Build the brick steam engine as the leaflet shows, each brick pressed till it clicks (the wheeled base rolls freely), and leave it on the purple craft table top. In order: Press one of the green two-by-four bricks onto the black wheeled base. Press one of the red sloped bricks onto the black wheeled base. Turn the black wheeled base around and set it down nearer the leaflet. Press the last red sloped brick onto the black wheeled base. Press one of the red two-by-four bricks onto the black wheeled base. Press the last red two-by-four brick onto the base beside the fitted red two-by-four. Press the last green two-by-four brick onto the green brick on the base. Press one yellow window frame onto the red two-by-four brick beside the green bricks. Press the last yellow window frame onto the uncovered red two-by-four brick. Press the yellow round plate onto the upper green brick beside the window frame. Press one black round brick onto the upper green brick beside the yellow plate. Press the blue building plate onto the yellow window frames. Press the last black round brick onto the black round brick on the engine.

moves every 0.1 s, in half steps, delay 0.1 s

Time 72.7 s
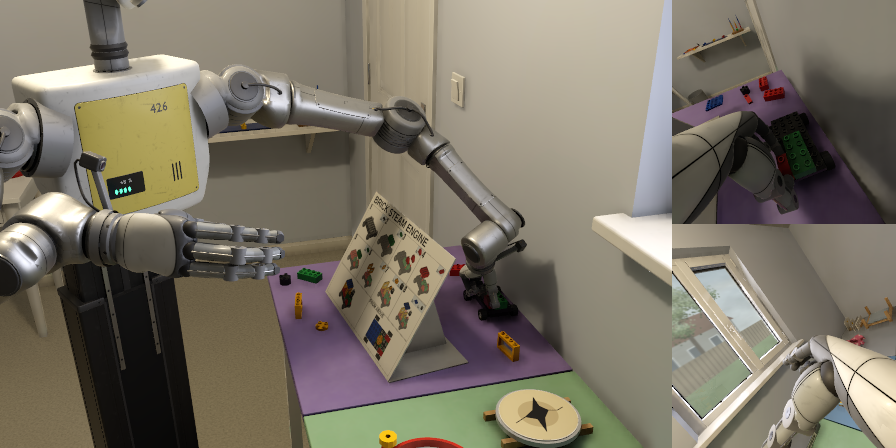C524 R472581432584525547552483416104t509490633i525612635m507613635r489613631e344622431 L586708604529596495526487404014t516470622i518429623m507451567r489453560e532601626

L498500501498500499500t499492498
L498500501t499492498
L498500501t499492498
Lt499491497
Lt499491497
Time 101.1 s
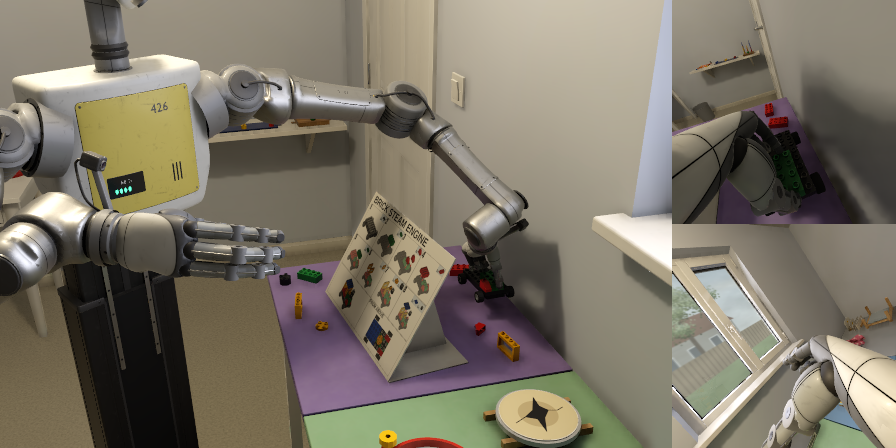C524 R472580432584525547552483416104t509490633i525612635m507613635r489613631e344622431 L588691612534594509529499404038t512487634i514414635m507452568r489454560e533593629

L482410482499468498500t501458489
L484416477499466498500t501458489
L484420477499466498500t501458489
L484418477499464498500t500458489i507542487
L484418475499464498500t500458489
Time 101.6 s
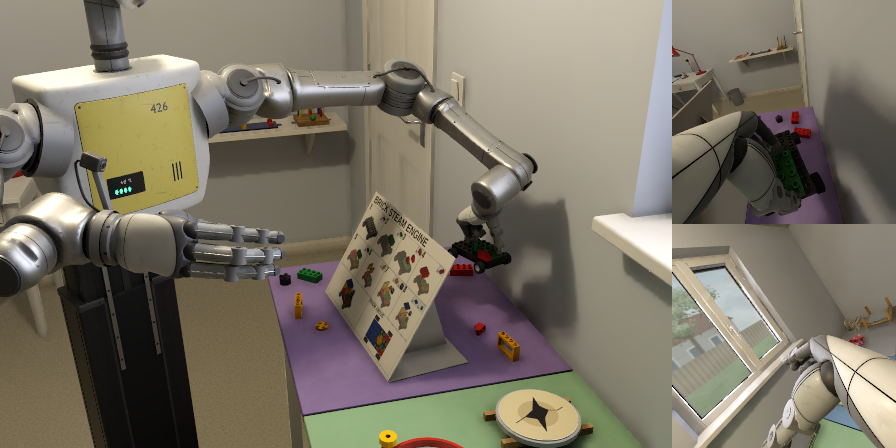C524 R472581431584525547552483416104t509490633i525612635m507613635r489613631e344622431 L584669608533593517554496416038t512487634i514414635m507452568r489453560e533581633

L484420475499464498500t500458489
L482422474499464498500t500458489
L481422474499464498500t500458488
L477424471499464498500t499458488e508472486
Re502498499 L471426471499464498500t499458489e507462481
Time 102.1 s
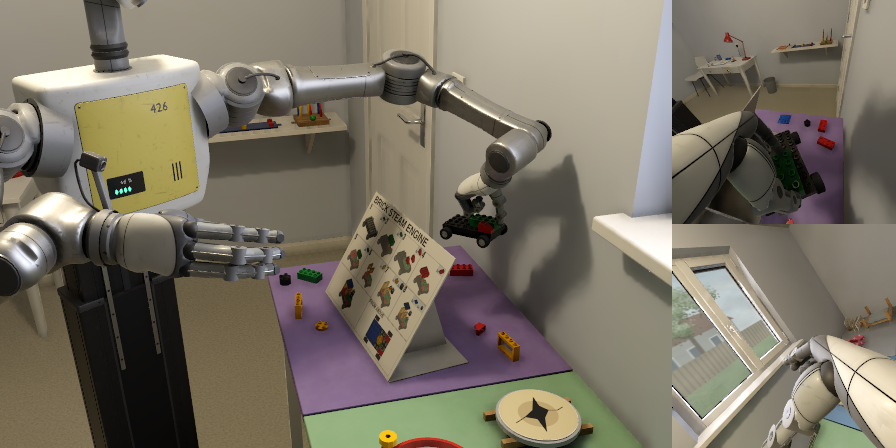C524 R472581432584525547552483416104t509490633i525612635m507613635r489613631e344622431 L579649601529592525578492438038t512487634i514414635m507452568r489453560e534575632

L465430469501464498500t499459489e504460485
L459436468501464498500t499459489e504464485
L456440466501464498500t499458489e501462490
L449448467501464498500t498458489e500472494
L443456467501464498500t498458489
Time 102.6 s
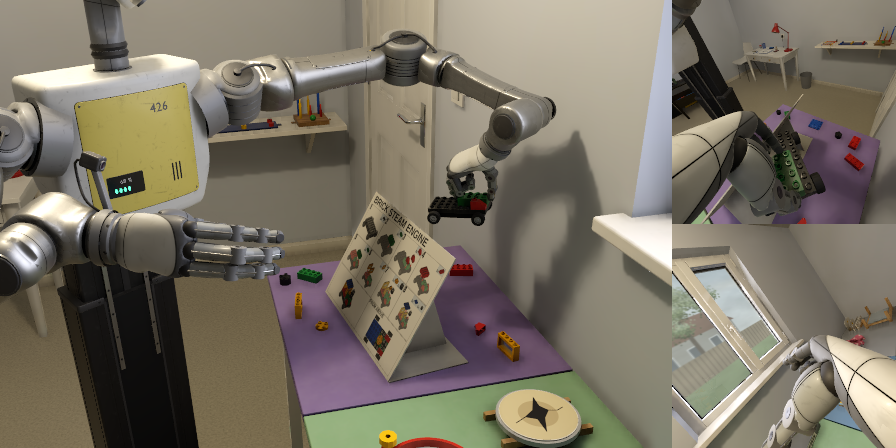C524 R472581432584525547552483416104t509490633i525612635m507613635r489613631e344621431 L569632593522592533594490466038t512487634i514414635m507452568r489453560e534564629

L439464468501464498500t498458489
L437472467498464499500t498458489
L432480468498464499500t497458489
L430486469500462500500t497458489
L429494471500462500500t497458489
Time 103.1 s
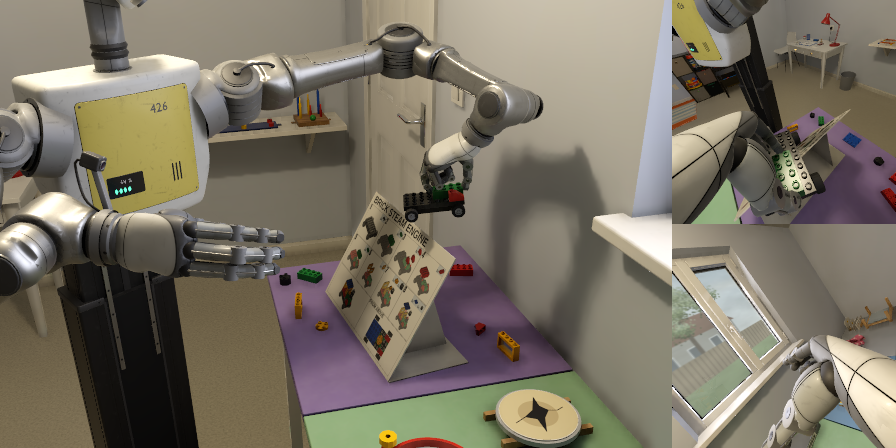C524 R472580432584525547552483416104t509490633i525612635m507613635r489613631e344621431 L553625585512591539599488498038t512487634i514414635m507452568r489453560e533560632

L429500471499464502500t497458489
L429504471499464502500t497458489
L431510472498462501500t496458489
L432516474498462499500t496458489
L434522475498462499500t496458488
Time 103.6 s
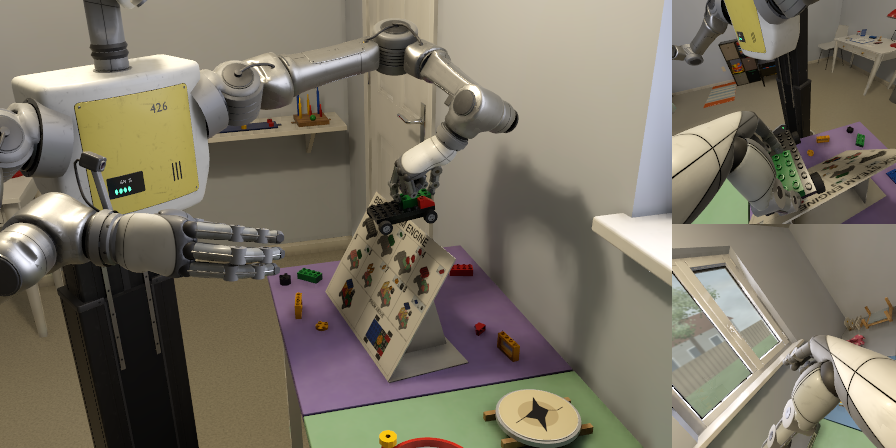C524 R472581432584525547552483416104t509490633i525612635m507613635r489613631e344621431 L533626577498591541593487534038t512487634i514414635m507452568r489453560e530559638

L436528475498462501500t496458488
L440534477498462501500t496458489
L444540478498464501500t495459489
L450546477498464501500t495459489
L454552480498462501500t495458489
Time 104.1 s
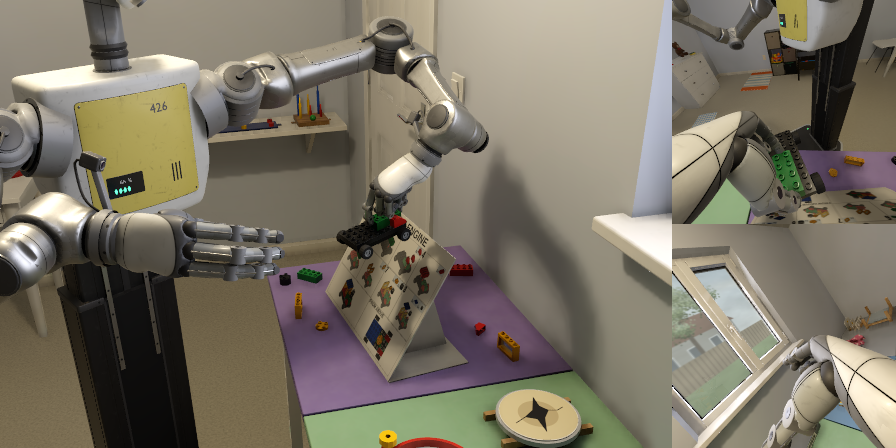C524 R472580432584525547552483416104t509490633i525612635m507613635r489613631e344621431 L518636571484591538577488562038t512487634i514414635m507452568r489453560e527559642

L457556482496462501500t495458488
L463558485496462501500t495458488
L467560486496462501500t495459489i507543487
L470562487496462499500t494459489
L474566488494462498500t494459489i505542487
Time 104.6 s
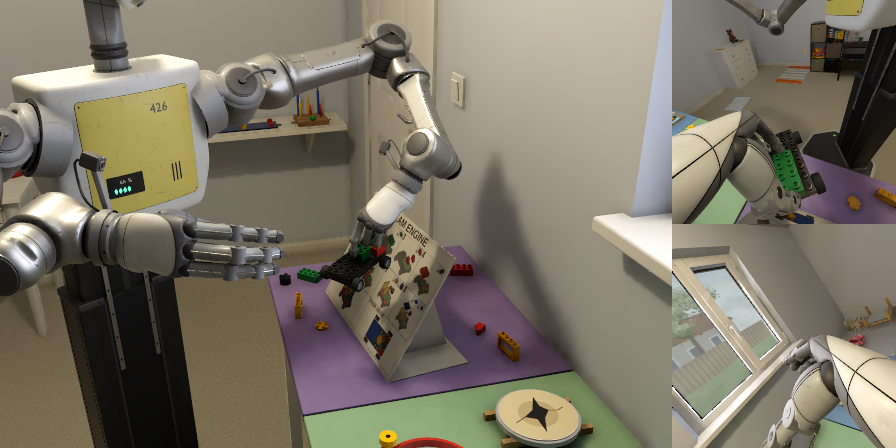C524 R472580432584525547552483416104t509490633i525612635m507613635r489613631e344621431 L509650566472591530555489583038t512487634i518414635m507452568r489453560e526562644

L478566490494464498500t494459488
L479566492494464498500t494459489
L479568492494462498500t494458489i507543487
L479568494494462498500t494458489
L479566494495462496500t494458488
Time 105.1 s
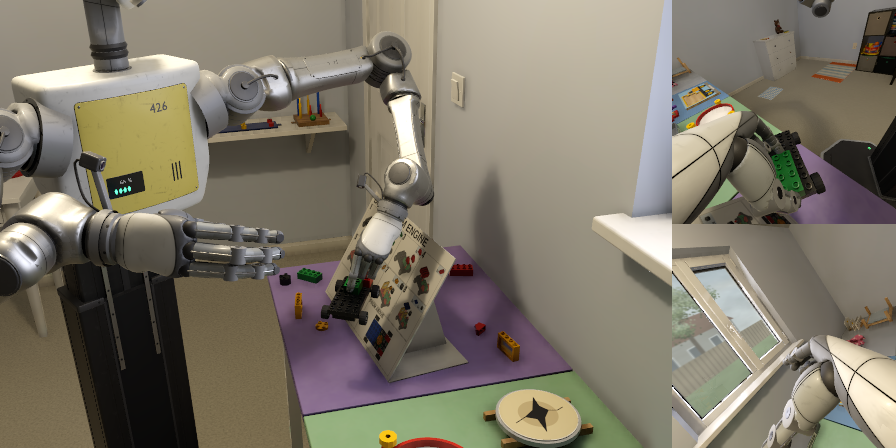C524 R472581432584525547552483416104t509490633i525612635m507613635r489613631e344621431 L504668563465592516524492597038t512487634i514414635m507452568r489453560e525568647

L479566494493464496500t493458488
L479566494493464496500t493458488
L476566495495464496500t493458488
L473568494493464494500t493459488
L466570496493468494500t493459488
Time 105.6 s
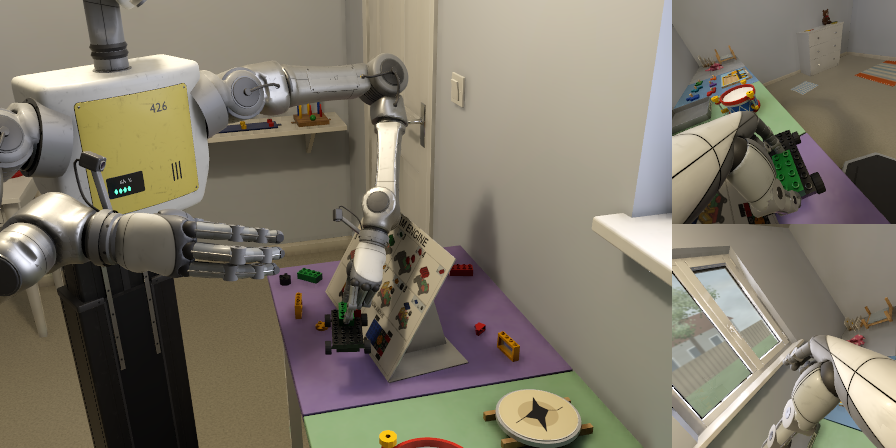C524 R472580432584525547552483416104t509490633i525612635m507613635r489613631e344621431 L499686561464593500491497600038t512487634i515414635m507452568r489453560e523580650

L454570501497478495500t493459488
L451562505499488498500t492459489
L459548505t492459489
L476530505t492459489
L489512503t492459488
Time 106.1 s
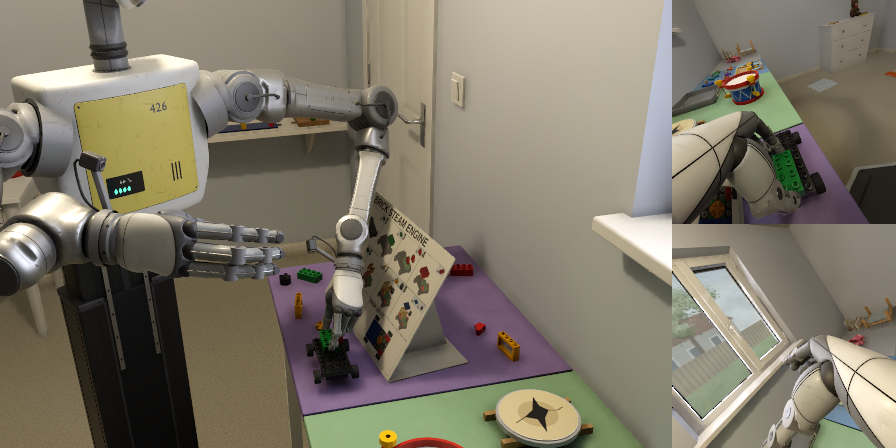C524 R472581432584525547552483416104t509490633i525612635m507613635r489613631e344621431 L489701561466594493477499597038t512487633i515414635m507452568r489453560e518598653

Lt492459488
Lt492459488
Lt491459488
Lt491459488
Lt491459489
Lt491459489
L499500502t491459488
Lt491459488
Lt491459488
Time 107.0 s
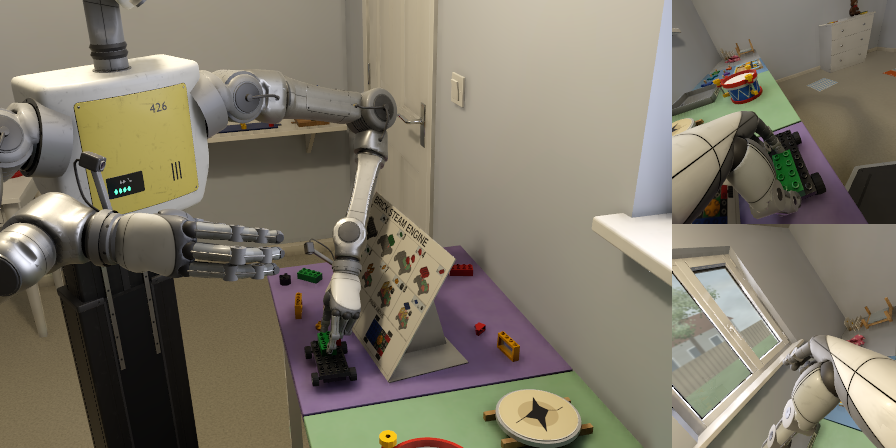C524 R472581432584525547552483416104t509490633i525612635m507613635r489613631e344621431 L488702561467594493477499597038t513487633i515414635m507452568r489453560e517600653

Lt491459488
Lt490459488
L498504501499498498500t490459488
L498512501t490459488
L498512501498498499500t490459488i506543486
L498508501t490459488
L498506501t490458488
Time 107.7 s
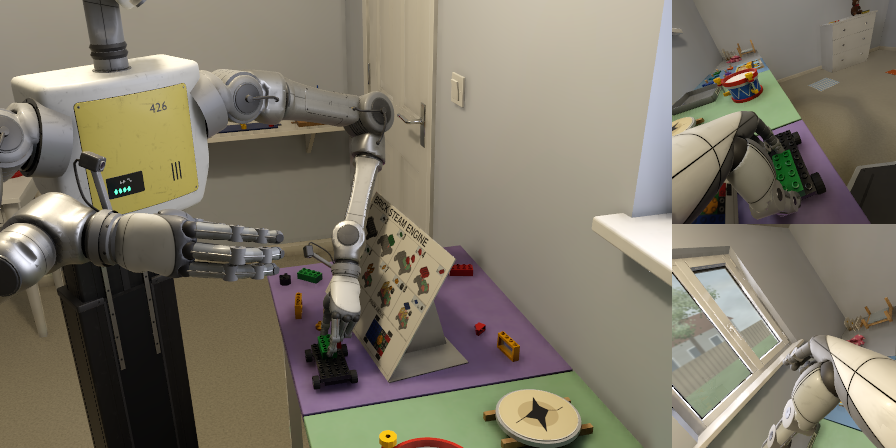C524 R472581432584525547552483416104t509490633i525612635m507613635r489613631e344621431 L488705561467594492476500597038t512487633i514414635m507452568r489453560e515603654

L498502499498500499500t490458488
Lt490458488
L498500501t490458488
Lt490458488
Lt490458488
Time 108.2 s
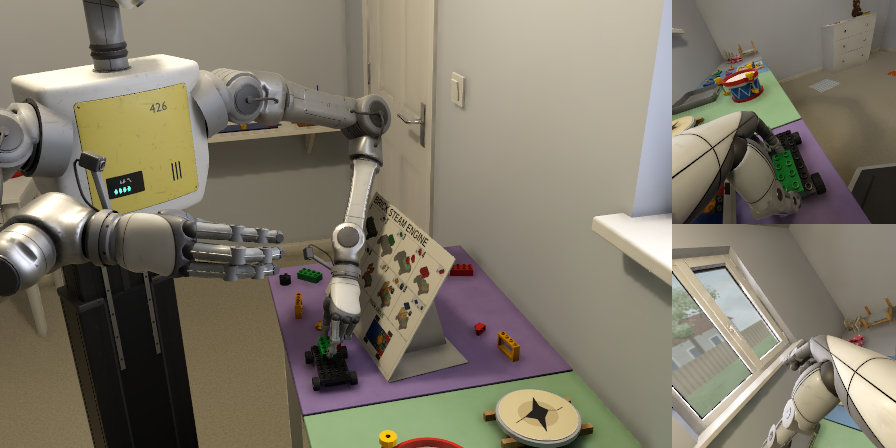C524 R472580432584525547552483416104t509490633i525612635m507613635r489613631e344621431 L488706561467594491476501597038t512487633i515415635m507452568r489453560e514605655

Lt493464492i506537490
Lt495485498i503516498
Lt500501500i498500500
Li497499500
hold
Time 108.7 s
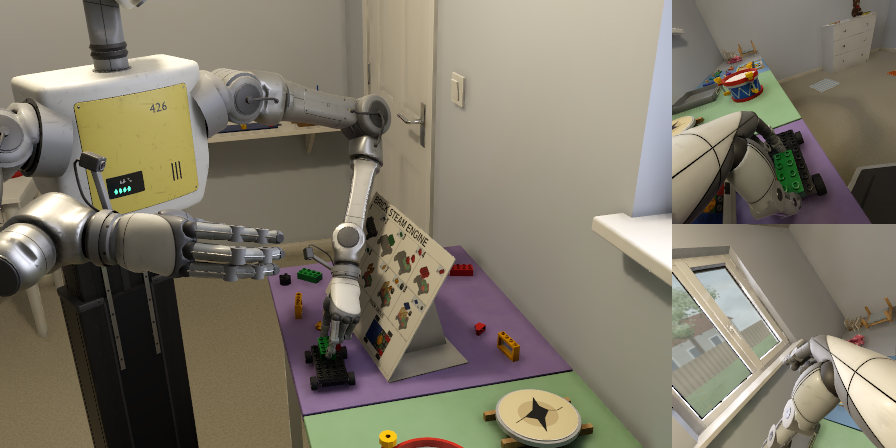C524 R472581432584525547552483416104t509490633i525612635m507613635r489613631e344621431 L488706561467594491476501597040t512489633i517414635m507452568r489453560e514604655

Lt500499500i499499500
Lt500501500i500498500
Lt499504500i500494500m500501502r500501502
Lt499507501i500491500m500501506r500502505
Lt499507501i501490500m500500506r500501506
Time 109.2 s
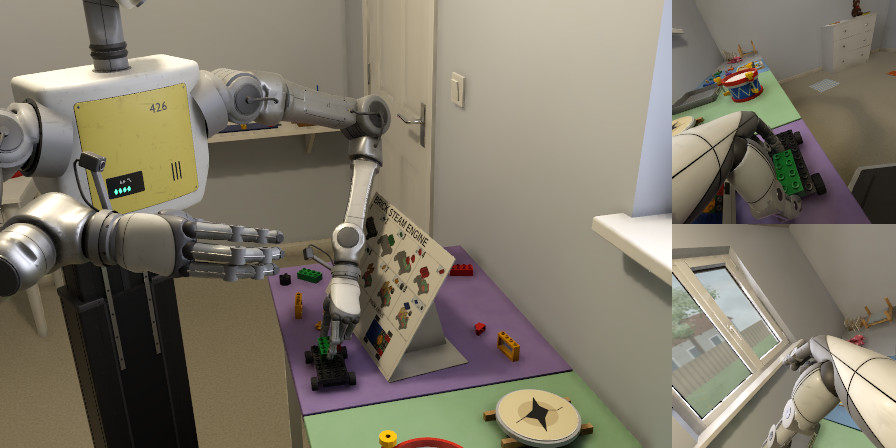C524 R472581432584525547552483416104t509490633i525612635m507613635r489613631e344621431 L488706561467594491476501597045t512491633i515410635m507452568r489454561e513605655

Lm500500507r500501506
Li501498500m500500506r500501505
Lm500501505r500501504
L501488502
L505472504
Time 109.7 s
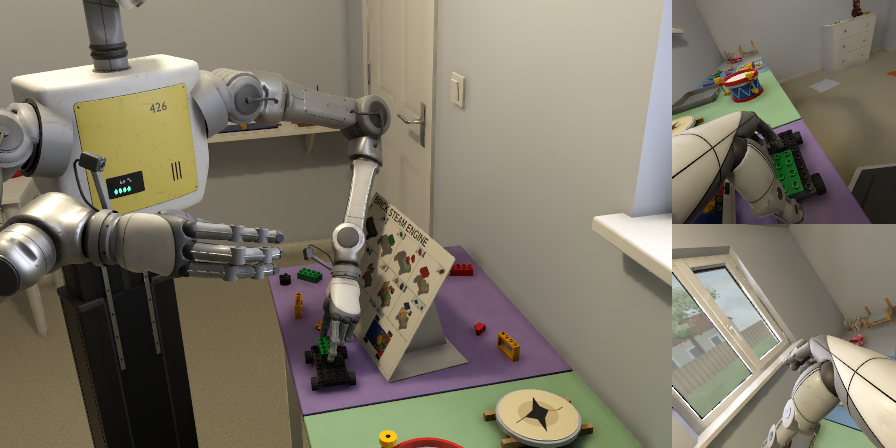C524 R472581432584525547552483416104t509490633i525612635m507613635r489613631e344621431 L488706561467594491476501597056t511498634i516400635m507453579r489456570e514604655

L508460502
L508456502
L508458502
L507468504
L503482503
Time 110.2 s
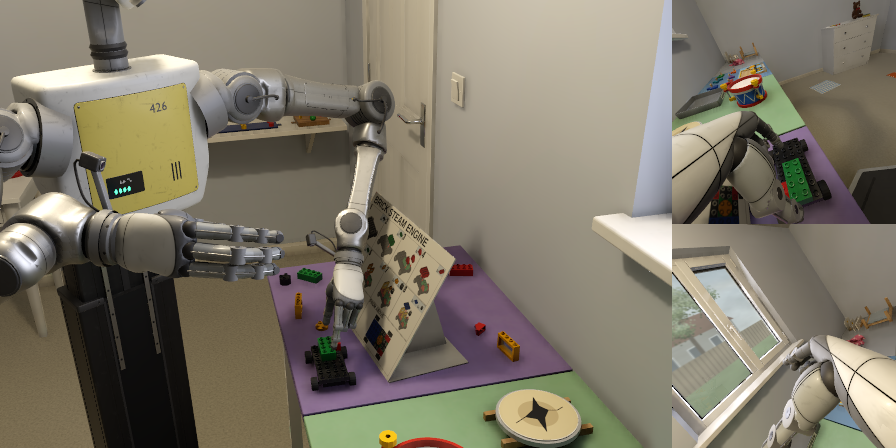C524 R472581432584525547552483416104t509490633i525612635m507613635r489613631e344621431 L490696561467594491476501597055t511498634i516400635m507453580r489456571e516596656

L499492502
hold
hold
hold
L505494506502500501500
L517482513504498501500
